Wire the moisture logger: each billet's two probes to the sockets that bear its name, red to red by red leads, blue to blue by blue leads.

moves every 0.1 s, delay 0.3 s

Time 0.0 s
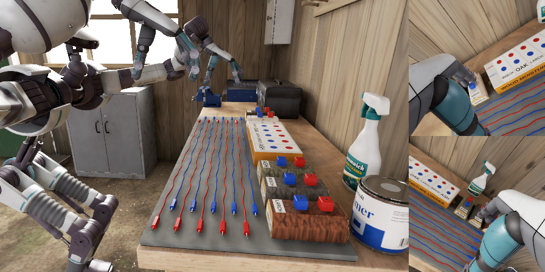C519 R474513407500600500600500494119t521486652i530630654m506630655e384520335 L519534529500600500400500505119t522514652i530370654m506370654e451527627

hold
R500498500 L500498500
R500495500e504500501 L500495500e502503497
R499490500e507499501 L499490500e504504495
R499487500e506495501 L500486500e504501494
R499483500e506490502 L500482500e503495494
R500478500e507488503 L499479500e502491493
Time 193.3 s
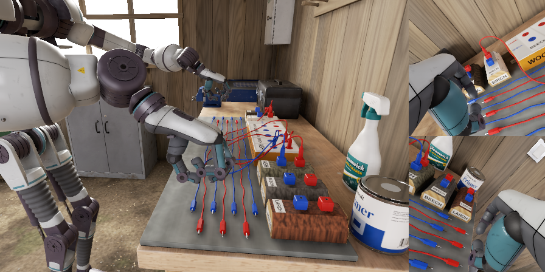C519 R498565356512598486598486485003t524541634i527575636m509554593e358508323 L516563561514598515401514501003t524459633i526424636m508446593e401506635

R494521494494498504500 L497524514
R497516497 L499516506
L500508501500500500500
R500503500
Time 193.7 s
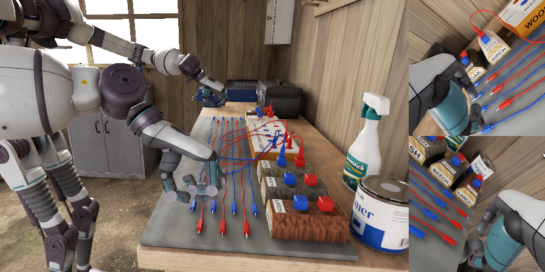C519 R494573352506596474599491491003t524541634i527575636m509554593e359509323 L514573569511596525401509509003t524459633i526424636m508446593e398506637

hold
hold
hold
hold
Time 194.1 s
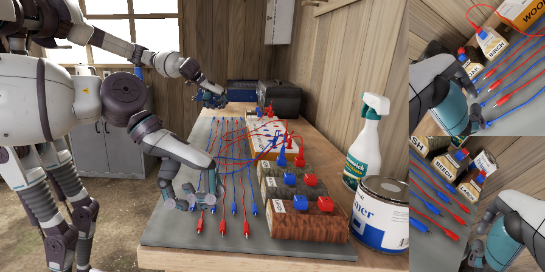C519 R494574352506596474599491491003t524541634i527575636m509554593e359510324 L514574569511596525401509509003t524459633i526424636m508446593e398507637

R501502502 L500503498
R502505504501499500500e503499501 L501506495499500500500
R503510508503499500500 L502511492498501501500
R505513510505499500500 L503514489496501501500
R505520512506499501500 L502520488494501502500
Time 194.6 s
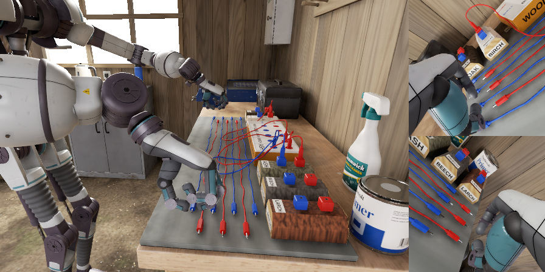C519 R494576353506596474599492491003t524541634i527575636m509554593e359510324 L514576568511596524401509509003t524459633i526424636m508446593e399508636

R505519510506499500500 L502521489494501502500e503507496
R504517509505499500500 L502519491495501501500e503505496
R502518506504500500500 L501517493496500500500
R501515504 L500515495498500500500
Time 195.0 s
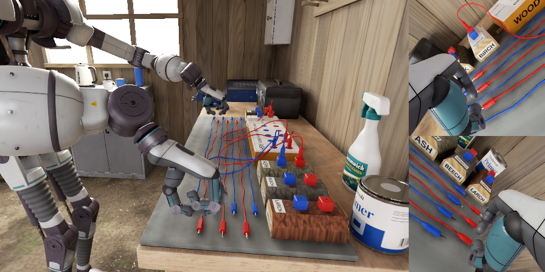C519 R497584359506598483599493492003t524541634i527575636m509554593e361513326 L515584563508598516401507510003t524459633i526424636m508446593e400511634

R500512502 L500513497
R501508501 L500508499
R501505500 L500505500
hold
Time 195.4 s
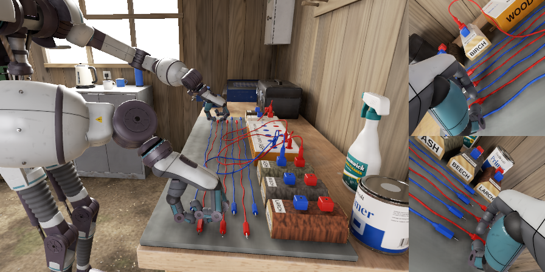C519 R497589360506599486599493492003t524541634i527575636m509554593e362517328 L515590561508599514401507510003t524459633i526424636m508446593e401514632

hold
Ri499500500
Lt500500501
Rt500502500i500498500 Lt500498500i500502500
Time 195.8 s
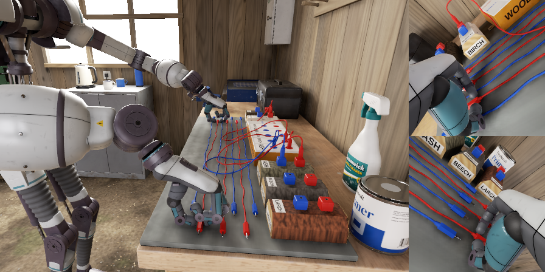C519 R497590361506599486599493492003t524541633i527575635m509554593e362517328 L515591561508599514401507510003t524459633i526424635m508446593e401514632

Rt500505500i500495500 Lt500495500i501505500
hold
Ri500496500 Li500504500
Rt500500499i500499500m500500499 Lt500501500i500501500
Rt501502498i501498498m500500496 Lt500498499i500503499m500500498
Lm500501496
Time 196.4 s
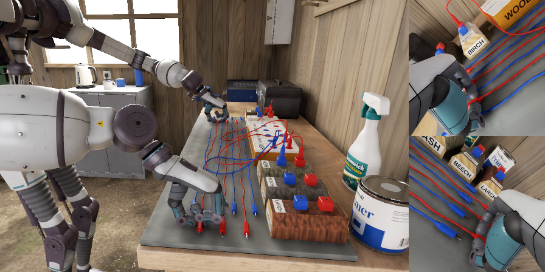C519 R497590361506599486599493492000t524544633i527572635m509554593e362517328 L515591561508599513401507510000t524456633i527428635m508446593e401514632

Rt501503499i501497499m500500496 Lt501497499
Ri500497500m500500496 Lm500500496
Rm500500496 Lm500500496
Rm500500496 Lm500500496
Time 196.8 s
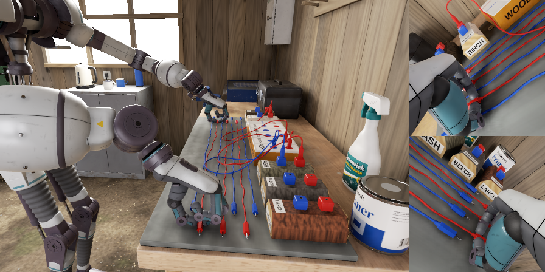C519 R497590360506599486599493492000t524544632i528572634m509554589e362517328 L515591561508599514401507510000t524456633i527428635m509446589e401514632

Rm500500496 Lm500500496
Rm500500499 Lm500499499
Rm500500502 Lm500499502
R499501500m500500504 L500501500m500500503
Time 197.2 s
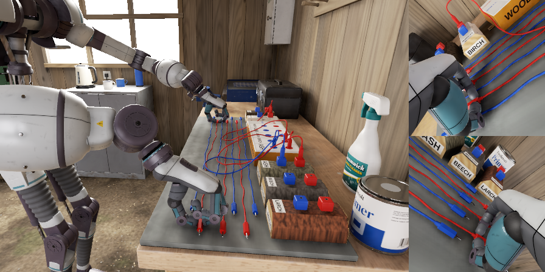C519 R497590360506599486599493492000t524544633i527571635m509554584e362517328 L515591561508599514401507510000t524456633i527428635m509446585e401514632

R499499500 L500499500m500500503
R500496500m500500502 L500496500m500500502
R500491500 L500492500i501503499m500500502
R501483500 L500484497t500497499
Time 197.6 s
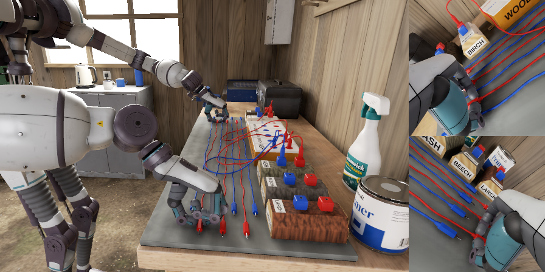C519 R497590361506599486599493492000t524545633i527572635m509554587e362517328 L515591561508599514401507510000t524456633i527428635m509446587e401514632

R502477501501500500500 L501477493499499500500
R506470502505503498500 L504470489494497498500i500503499
R509467501510506495500 L507467485489494496500t501496498i500504498e501495502
R512468501513507493500 L509470484487491495500t501495498i501505498m500500499e500498501
